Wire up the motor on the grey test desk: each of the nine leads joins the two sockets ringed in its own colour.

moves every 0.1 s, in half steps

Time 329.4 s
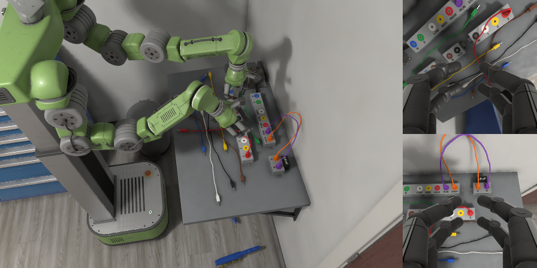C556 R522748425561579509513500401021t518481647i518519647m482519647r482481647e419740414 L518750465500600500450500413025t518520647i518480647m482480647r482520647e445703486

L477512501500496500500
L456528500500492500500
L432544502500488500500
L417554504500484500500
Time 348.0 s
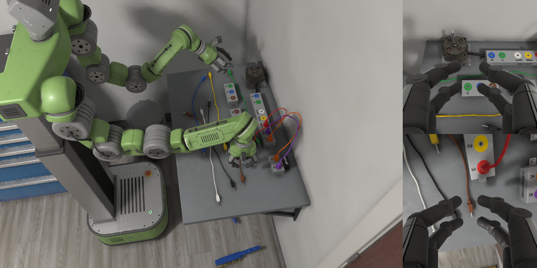C556 R521789411502600503600498501021t518481647i518519647m482519647r482481647e445745409 L511766526569572506511498401025t518520646i518480646m482480647r482520647e408773512

R497538492492480506500 L467472579499494524500
R497540494496492502500 L475480556501496517500
R497524497 L485490530
L493494510500498503500
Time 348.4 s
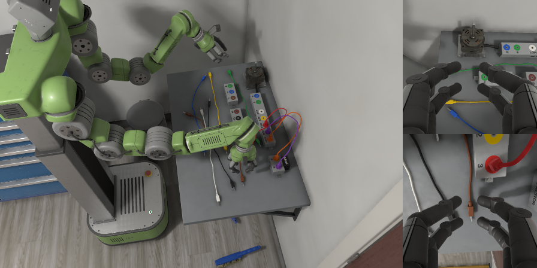C556 R521796410500600500600500507021t518481647i518519647m482519647r482481647e446748410 L506763537562578507513499401025t518520646i518480646m482480647r482520647e412766518

hold
hold
hold
Le497488497
R499498499
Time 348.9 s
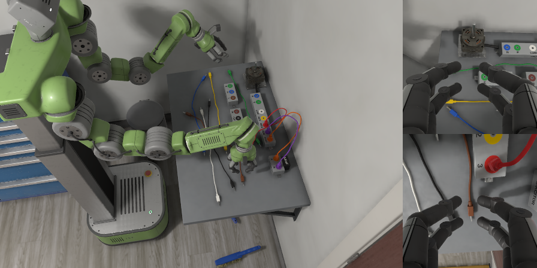C556 R521795410500600500600500507021t518481647i518519647m482519647r482481647e445749410 L507763536561579508513499401025t518520646i518480646m482480647r482520647e412765518

hold
hold
hold
R497524500500496500500
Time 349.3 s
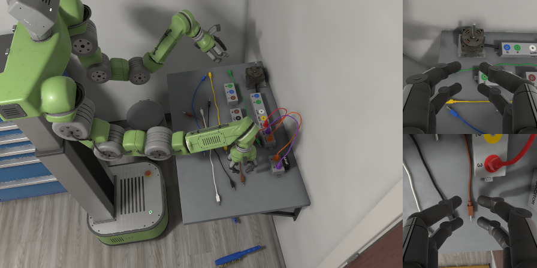C556 R521796410500600500600500507021t518481647i518519647m482519647r482481647e446748410 L506763536561578508513499401025t518520646i518480646m482480647r482520647e412765518

R497550497500492500500
R497552497
R499538499
R497526500
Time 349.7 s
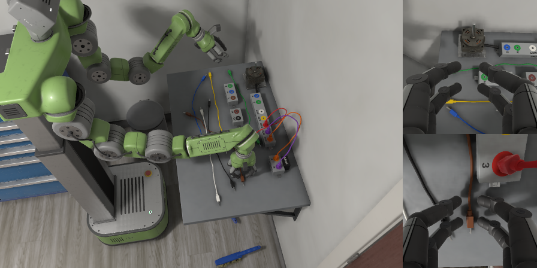C556 R521806409499600500599501511021t518481647i518519647m482519647r482481647e445753410 L507763536561579508513499401025t518520646i518480646m482480647r482520647e412765518

R497518500
R497510500500498500500
hold
hold
Rt500503500i500497500m500497500r500503500
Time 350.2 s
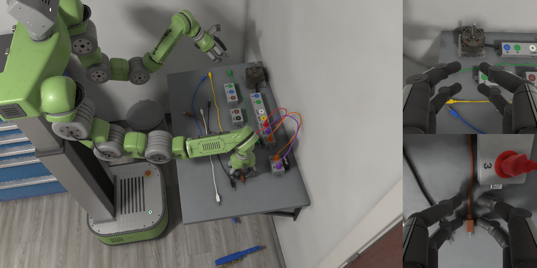C556 R521808409500600500599500511021t518481647i518518646m482518646r482481647e445754410 L506763536561578508513499401025t518520646i518480646m482480647r482520647e412765518

Rt500505500i500495500m500495500r500505500
Rt500506500
Rt500506500i500495500m500495500r500505500
Rt500506500i500495500m500495500r500505500
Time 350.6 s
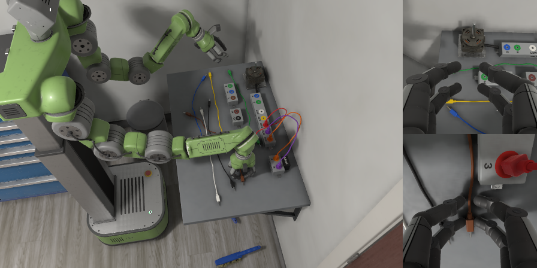C556 R521808409500600500599500512009t518488647i518513647m482513647r482486647e445754410 L506763536562578508513499401025t518520646i518480646m482480647r482520647e412765518

Rt500506500i500495500m500495500r500505500
Rt500506500i500495500m500500499r500500499
Rt500506500i500495500m500501500
R497502500t500506500i500495500
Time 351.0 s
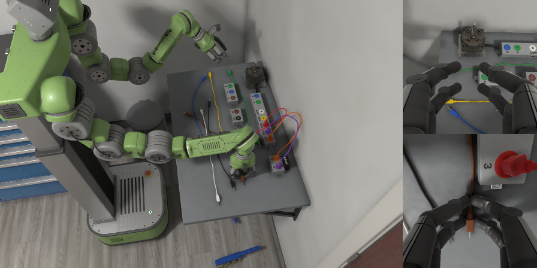C556 R521808409500600500599500512000t518494648i518509647m482514647r482486646e445754410 L506763536561578508513499401025t518520646i518480646m482480647r482520647e412765518

R496496502t500507499i500494500
R497490503i500493499r500499501
R499478504t500504498i500494498
R497466506t500512494i500483492m500485494r500512495e501492501
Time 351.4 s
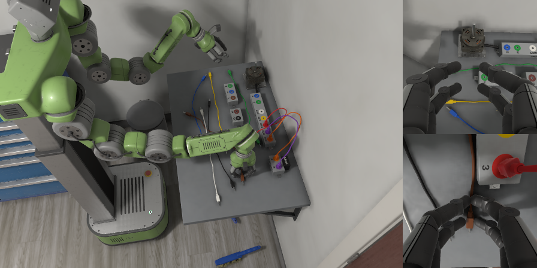C556 R521805410499600500599501511000t518495648i518508649m482513647r482486647e445753410 L507763536561579508513499401025t518520646i518480646m482480647r482520647e412765518

R495462506t500521488i500471483m500473487r500525488e503492503 Le500496500
R496466504t500527483i500463475m500468480r500531481
R499478501m500471482r500527484
R497494500500500500500
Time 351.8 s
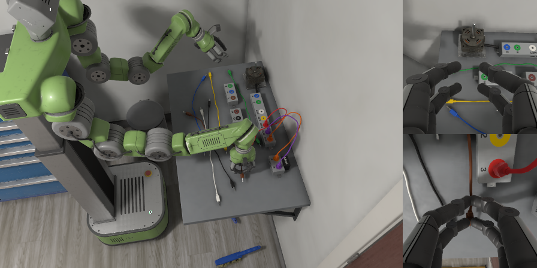C556 R521799411500600500599500511000t518497647i518506647m482508645r482492644e445751410 L506763536561578508513499401025t518520646i518480646m482480647r482520647e412765518

hold
hold
hold
R498514496
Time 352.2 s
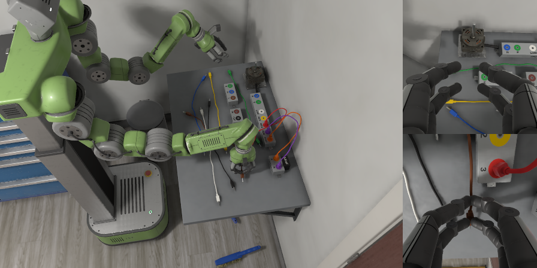C556 R521800411500600500599500511000t518497647i518507648m482508646r482492644e445751410 L507763536561579508513499401025t518520646i518480646m482480647r482520647e412765518

R500530492
R500528494
R500518497t500525485i500465477m500471482
Rt500516490i500475484m500479488r500518490
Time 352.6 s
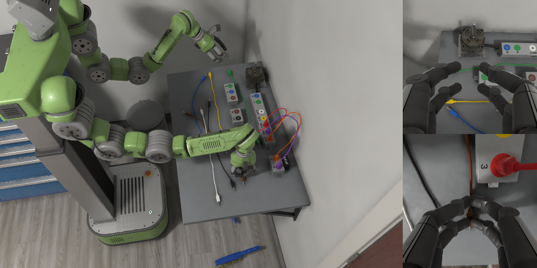C556 R522805410500600500599500511000t518497647i518507648m482508646r482492644e445754410 L506763536561578508513499401025t518520646i518480646m482480647r482520647e412765518

Rt500499496i500495494m500496496r500503498
R496504499501500499500t500487499i500510499m500508501r500491502
Rt500486500i500513500m500511501r500489502
Rt501487501i500515502m500512503r500488503
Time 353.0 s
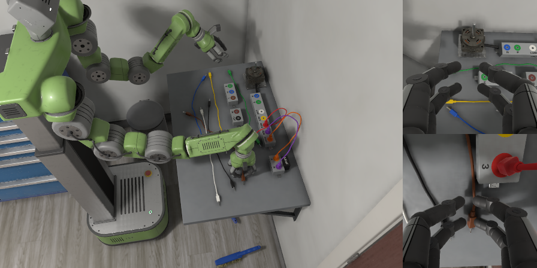C556 R521805409501600500599499511015t518484646i518515646m482516646r482484646e445754410 L507763536561579508513499401025t518520646i518480646m482480647r482520647e412765518

Rt500495500i500511501m500509502r500495501
Ri500503500m500502500
Rt500501500i500499500m500499500
Ri500497500
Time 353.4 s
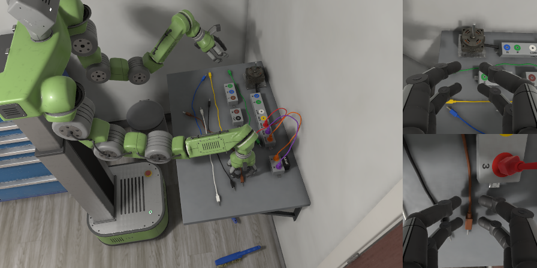C556 R521805409500600500599500511023t518481646i518520647m482520647r482481647e445754410 L506763536561578508513499401025t518520646i518480646m482480647r482520647e412765518

Rm500498500
hold
R499496501
R499486501
R497472500
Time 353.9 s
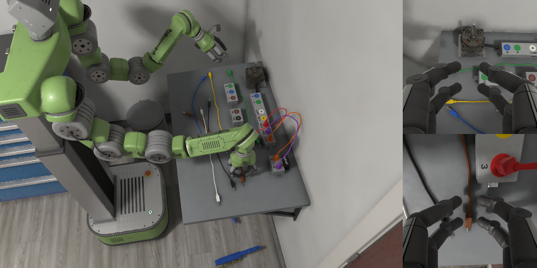C556 R522803410500600500599500511021t518482646i518518647m482518647r482481647e445754410 L507763536561579508513499401025t518520646i518480646m482480647r482520647e412765518

R497456500
R497450500
R497466500
hold
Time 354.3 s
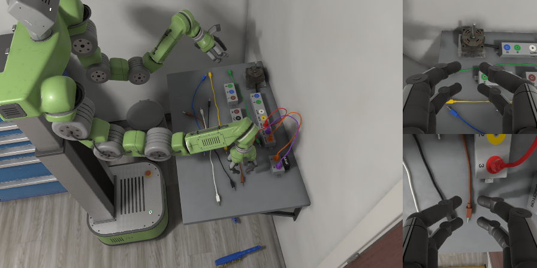C556 R521796410501600500599499511021t518482646i518518647m482518647r482481647e445750410 L506763536561578508513499401025t518520646i518480646m482480647r482520647e412765518

hold
hold
R500522497499512501500
R500546494499522501500
R498548496500516500500
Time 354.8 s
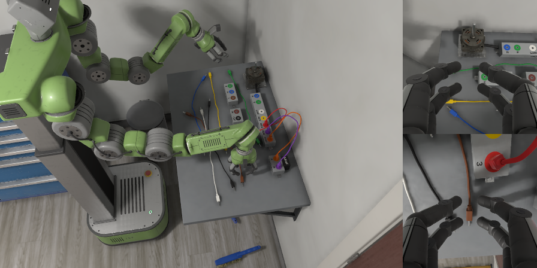C556 R522801409499600500600501503021t518482646i518518647m482518647r482481647e446751410 L506763536561578508513499401025t518520646i518480646m482480647r482520647e412765518

R497538497500508500500
R496526499
R497518500
R497510500
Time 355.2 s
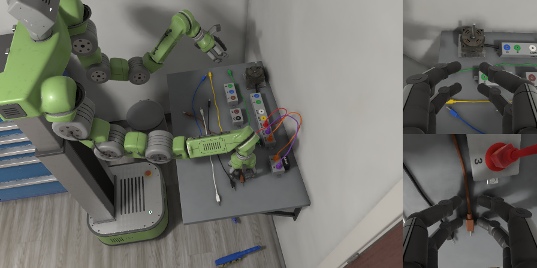C556 R522808409499600500600501500021t518482646i518518647m482518647r482481647e445754409 L507763536561578508513499401025t518520646i518480646m482480647r482520647e412765518

hold
hold
Rt500502500i500498500m500498500r500503500
Rt500504500i500496500m500495500r500505500
hold
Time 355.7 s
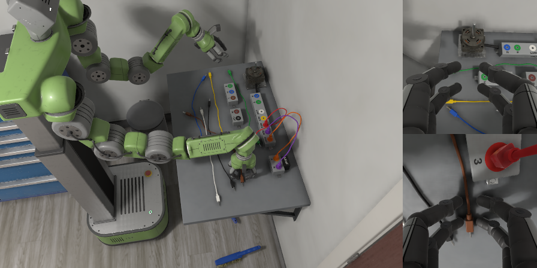C556 R522808409500600500600500499018t518483646i518517646m482516646r482483647e445754409 L506763536561578508513499401025t518520646i518480646m482480647r482520647e412765518

Rt500504500i500496500m500495500r500505500
Rt500504500i500496500m500495500r500505500
Rt500504500i500496500m500495500r500505500
Rt500504500i500496500m500501500r500500499
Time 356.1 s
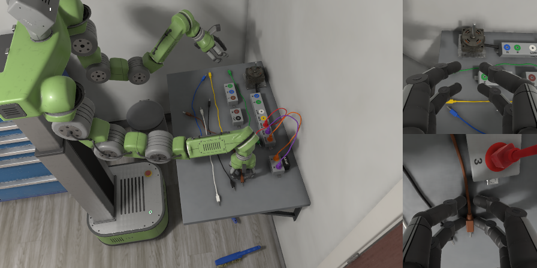C556 R522808409500600500600500499008t518489646i518512646m482513647r482487647e445754409 L506763536562578508513499401025t518520646i518480646m482480647r482520647e412765518

Rt500504500i500496500m500500499r500500499
Rt500504500i500496500
Rt500504500i500496500
Rt500504500i500495500
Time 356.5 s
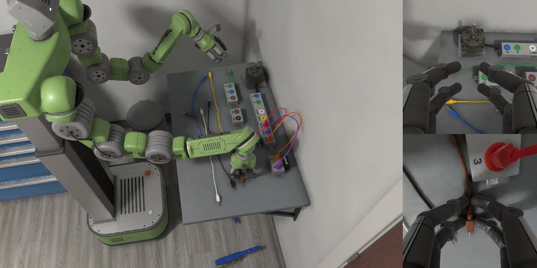C556 R522808409500600500600500499001t518492647i518509647m482513646r482486646e445754409 L507763536561579508513499401025t518520646i518480646m482480647r482520647e412765518

Rt500505500i500495500m500501500
Rt500506499i500494499
Rt500505498i500492497m500495499r500505499
Rt500515492i500479489m500481492r500519492
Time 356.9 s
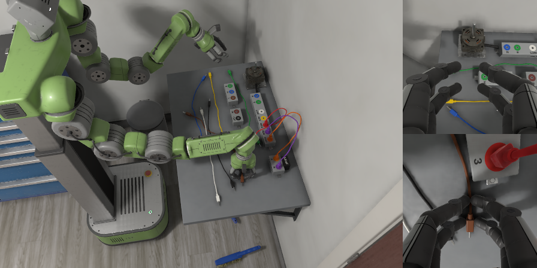C556 R522807409500600500600500499000t518493648i518509648m482514646r482487646e445754409 L506763536562578508513499401025t518520646i518480646m482480647r482520647e412765518

Rt500523486i500468480m500470484r500529484
Rt500525484i500464476m500468481r500532481
R496496502t500525485i500464477
R496486502i500467479r500531482
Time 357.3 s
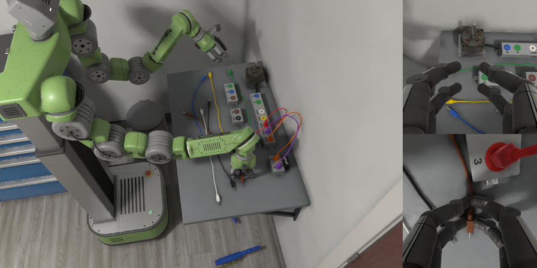C556 R522808409499600500600501500000t518496646i518506646m482511646r482489645e445754409 L507763536561579508513499401025t518520646i518480646m482480647r482520647e412765518

R497474503
R497466506
R499464507
R497468506
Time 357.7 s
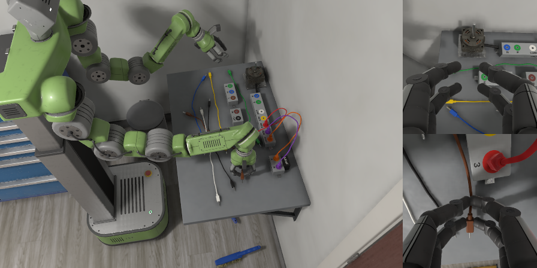C556 R522802410499600500600501500000t518496646i518506646m482511646r482489645e445751410 L506763536561578508513499401025t518520646i518480646m482480647r482520647e412765518

R497480503
hold
hold
hold
R492486500500498500500
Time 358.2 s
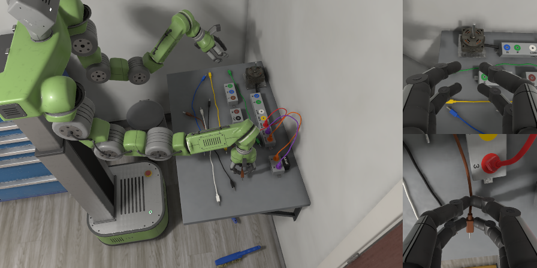C556 R522799410499600500600501500000t518496646i518506646m482511646r482489645e446750410 L507763536561579508513499401025t518520646i518480646m482480647r482520647e412765518

R484474499500494500500
R466454495501488499500e482502499
R446444485501484499500
R431458468500482500500
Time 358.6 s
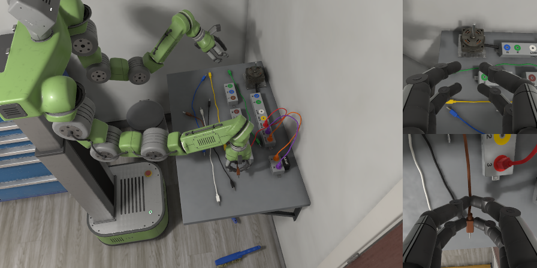C556 R515791409501600500600499508000t518496646i518506646m482511646r482489645e440750409 L507763536561579508513499401025t518520646i518480646m482480647r482520647e412765518

R428488454499480501500
R449534449499480501500
R476572450501480501500
R490580464501484501500
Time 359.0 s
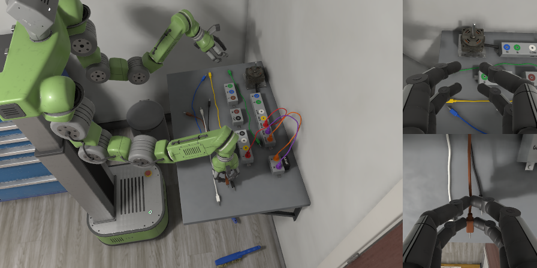C556 R504796399501600500597499522000t518496646i518506646m482511646r482489645e431757405 L506763536562578508513499401025t518520646i518480646m482480647r482520647e412765518

R495564479499488501500
R496544493
R496524499t501522486i500468479m500469482
R496510502t501514491i500477486m500478488r500522488 L496498502
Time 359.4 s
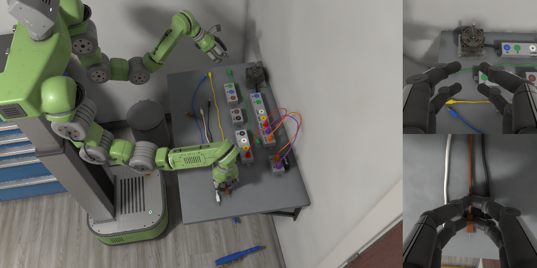C556 R504807396500600500596500527000t518496646i518506646m482511646r482489645e430763405 L507763536561579508513499401025t518520646i518480646m482480647r482520647e412765518

Rt501498498i500497496m500495497r500505497e490466502
Rt501486500i500512500m500508501r500493501
Rt501485501i500516501m500510501r500491501e492466500
Rt500486501i500517502m500510501r500491501e492466500
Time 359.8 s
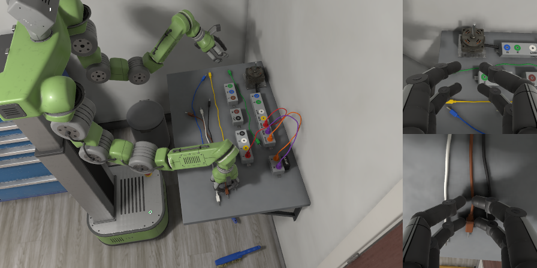C556 R504808396500600500596500527014t519484646i518514646m482516646r482484646e430764405 L507763536561578508513499401025t518520646i518480646m482480647r482520647e412765518

Rt500495501i500508501m500507501r500495501
Ri500502500m500502500r500499500
Rt500501500i500498500m500499500e492466500
Re492466500
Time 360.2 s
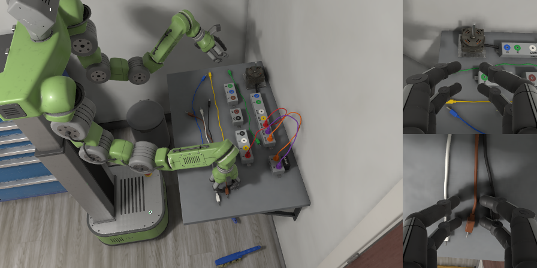C556 R504808396500600500596500527027t518479647i518521646m482522647r482479647e429764405 L507763536561578508513499401025t518520646i518480646m482480647r482520647e412765518

Re492466500
Re492466500
R497496500
R497484500
R497468500
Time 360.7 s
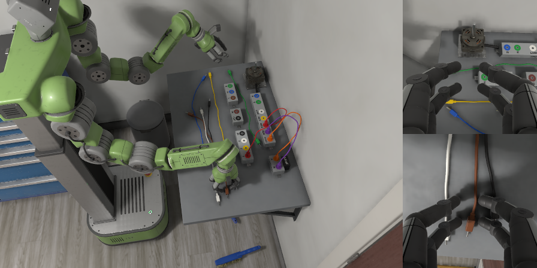C556 R504806396500600500596500527025t518479647i518520646m482520646r482479646e430763405 L507763536561579508513499401025t518520646i518480646m482480647r482520647e412765518

R499446499
R500434497
R498454496
hold
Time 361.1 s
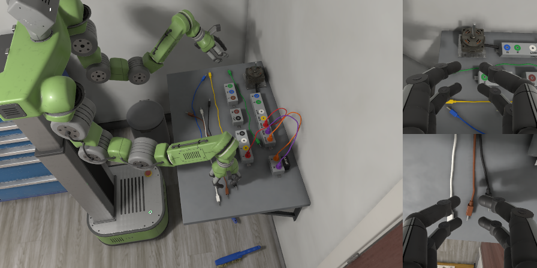C556 R504796396500600500596500527025t518479647i518520646m482520646r482479646e431756404 L507763536561578508513499401025t518520646i518480646m482480647r482520647e412765518

R497498500
hold
R499498504 L497500500501500501500m500501500r500499500
R499496521501502499500 L496504502504508504500t500497499i500505498m500506498r500494498
R500492544501504499500e498484517 L493508504504518507500t500499500i500501500m500501500r500499500e503500503
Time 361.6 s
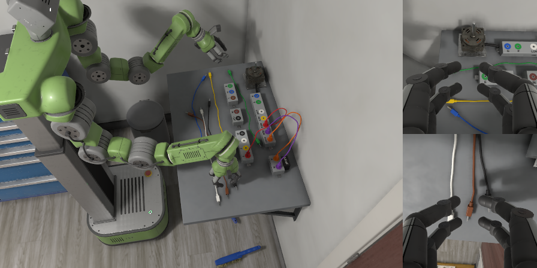C556 R504795397500600500596500527025t518479647i518520646m482520646r482479646e431756405 L506764536560579508511501401023t518520646i518481646m482481646r482519646e412765518

R499488571500506500500 L492514509506526511500t500497500i500504499m500505499r500496499
R501484592500506500500 L492520512509532514500t500501501i500499501m500498501r500502501
R503484602500508500500 L490522510509534514500
R503484602500508500500 L490520510509534514500
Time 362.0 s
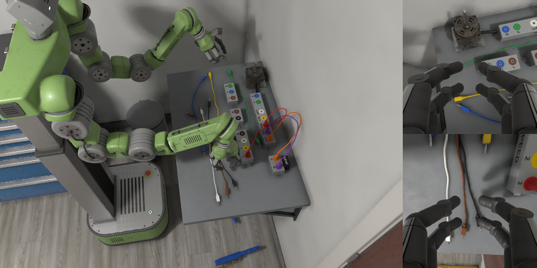C556 R505792416500600500598500522025t518479647i518520646m482520646r482479646e431751412 L505768538554584500488507401021t518519647i518482646m482483647r482518646e414763521

R502486600500508500500 L490518507510534515500
R503488599501508499500 L489518506510534515500
R503494599503508500500 L489520506510534515500
R500504593501508501500 L490520507510534515500
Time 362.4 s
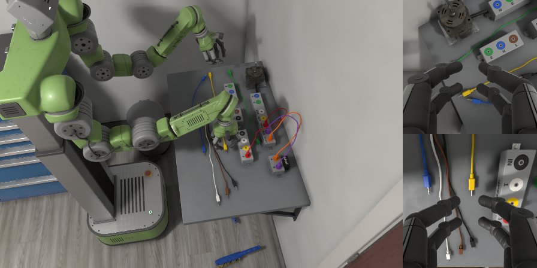C556 R506791438500600500599500516025t518479647i518520646m482520646r482479646e433747421 L503773540543590494462512408022t518519647i518482646m482481647r482518647e416760523

R501518566 L490520507510534515500
R500530535501502499500 L489520506509534514500
R498520511 L487520505509534514500
L487520505510534515500
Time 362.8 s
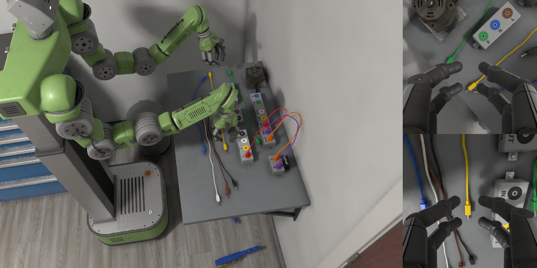C556 R507795448500600500599500513025t518479647i518520646m482520646r482479646e434748425 L500778542531595491438512422022t518519647i518482646m482481647r482518647e419758525

R497498497 L487520505510534515500
L489522506510534515500
L489522506510534515500
L489522506509534514500
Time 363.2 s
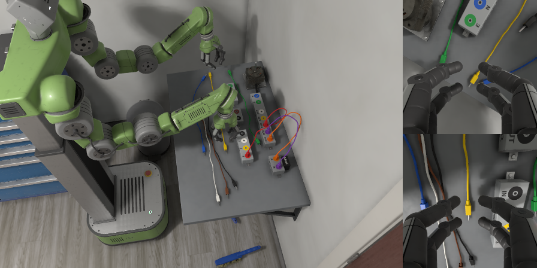C556 R506795448500600500599500513025t518479647i518520646m482520646r482479646e434748425 L498783543517598492419509442022t518519647i518482646m482481647r482518647e422755525

L487522505510534512500
L487522505512534514500
L487520505510534515500
L487524505509532514500
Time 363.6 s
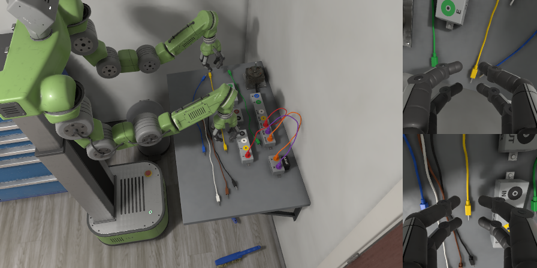C556 R506795448500600500599500513025t518479647i518520646m482520646r482479646e434748425 L495788545505600497406503465022t518519647i518482646m482481647r482518647e424755525

L490534505507522510500
L492540503504512504500
L494526500501504501500
hold
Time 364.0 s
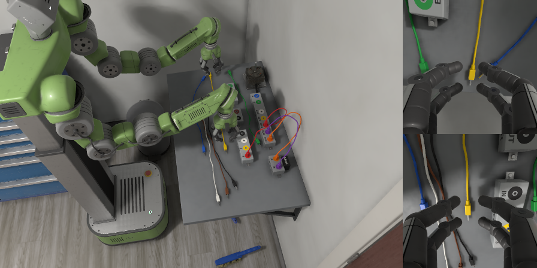C556 R507795448500600500599500513025t518479647i518520646m482520646r482479646e434748425 L494796546500600500403500476022t518519647i518482646m482481647r482518647e424759524

hold
hold
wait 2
R499500499 L499498499
hold
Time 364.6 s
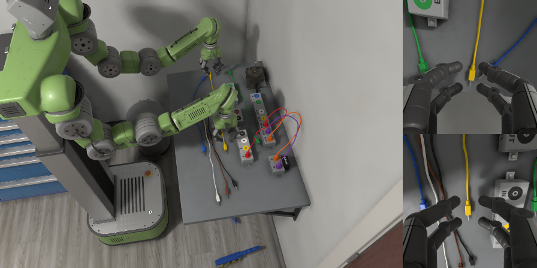C556 R506795448500600500599500514025t518479647i518520646m482520646r482479646e434748425 L494796546500600500403500476022t518519647i518482646m482481647r482518647e424759524

R497498497
R497498497 L497498497
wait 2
R494526497500498500500 L494522497501510499500
R493550496500496500500 L493546496501518499500
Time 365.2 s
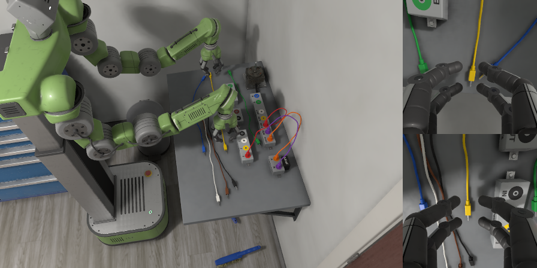C556 R506797447500600500599500514025t518479647i518520646m482520646r482480646e433750425 L494798545500600500402500479022t518519647i518482646m482481647r482518647e424760524

R493552496 L493550496500514500500
R497538497500498500500t500503500i500498500m500498500r500502500 L497536497500506500500
R497528497t500503499i500496499m500496499r500504499 L497526497
R499518499t500509497i500488496m500488496r500512496 L499518499
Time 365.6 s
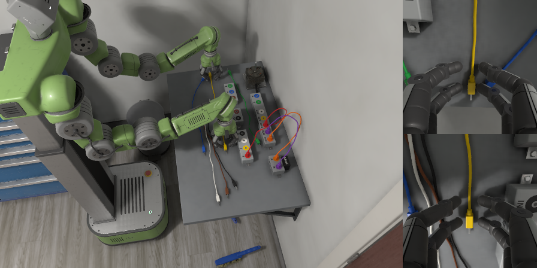C556 R506807447500600500599500516021t518482646i518518646m482519646r482481646e432754424 L493807545500600500401500485022t518519647i518482646m482481647r482518647e422765523

R497510500t500501500i500499500m500499500r500501500 L497510500
Rt500505499i500493498m500493498r500507498 Lr500501500
Rt500497502i500505502m500504502r500496502 Lm500499500
Rt500499502i500501502m500501502r500499502 Lt500497500i500502500m500503500r500498500
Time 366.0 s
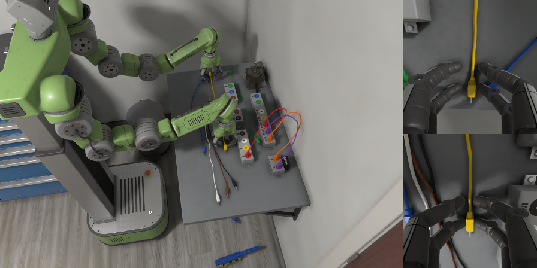C556 R506808447500600500599500516010t518486645i518512645m482513645r482486645e432755424 L493808545500600500401500485022t518519647i518481646m482481647r482518646e422766523

Rt500502502i500499502m500504502r500496502 Lt500495500i500505500m500505500r500495500
Rt500504501
Rt500505500i500495500 Lt500495500i500505500m500505500r500495500
R499504499t500506500i500495500 Lt500495500i500505500m500505500r500495500
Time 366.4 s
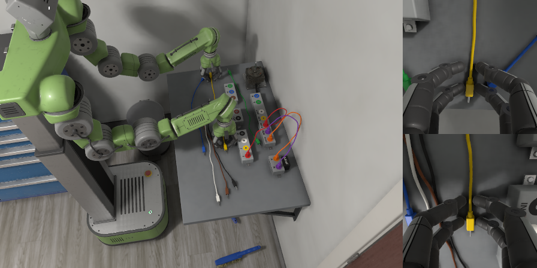C556 R505808447500600500599500516007t518489647i518512647m482517647r482483647e432755424 L493808545500600500401500485013t518514647i518486646m482486647r482514647e422766523

Rt500506500i500495500 Lt500495500i500505500m500505500r500495500
Rt500506500i500495500 Lt500495500i500505500m500501500r500500499
Rt500506500i500494500 Lt500495500i500505500r500500499
Rt500507499i500494499 Lt500495500i500505500m500500499
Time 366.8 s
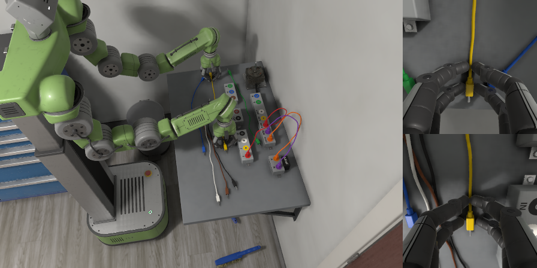C556 R506807447500600500599500516000t518493648i518508648m482517647r482483647e432755424 L493808545500600501401500485001t518508647i518492647m482487647r482514647e422766523

Ri500492499 Lt500495500i500505500
Rt500508496i500489495m500492497r500508497 L499504499500500500500t500494499i500506499
Rt500517490i500477487m500479491r500521491 Lt500493499i500507499
Rt500525485i500466478m500469484r500531484 Lt500496499i500504499m500502500r500499500
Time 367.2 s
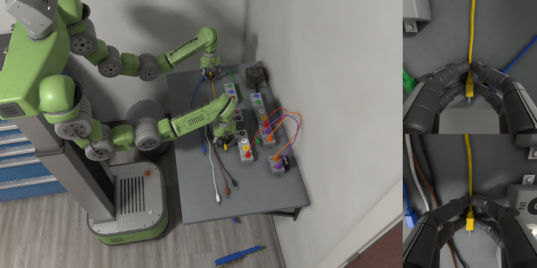C556 R506808447500600501599500516000t518495647i518507648m482512645r482488645e432755424 L493807545500600500401500486000t518507648i518493648m482486647r482514646e422766523

Rt500526484i500464476m500470483r500530483 Lt500488494i500516492m500514495r500486495
Rr500529484 Lt500479488i500529483m500527487r500474487
Rm500471484 Lt500474484i500536476m500533481r500467481
R496502499 L497502497m500532481
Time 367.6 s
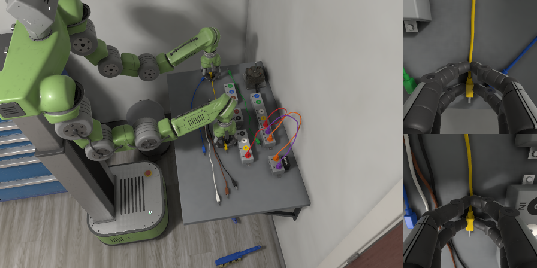C556 R506808447500600501599499516000t518496647i518507647m482511645r482489645e432755424 L493807545500600500401500486000t518506647i518494647m482489646r482511646e422766523

R497498500 L497498497
R496490502 L498488496
R497476503 L497476494
R497466503 L496466493
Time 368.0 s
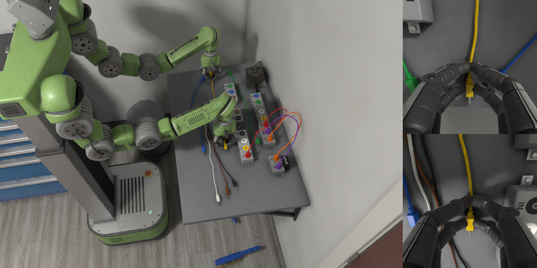C556 R506806447500600500599500516000t518496647i518507647m482511645r482489645e432754425 L493805545500600500401500485000t518506647i518494647m482489646r482511646e422765523

R496464504 L498464493
R496466504 L500466494
R499480501 L498480496
R499494499
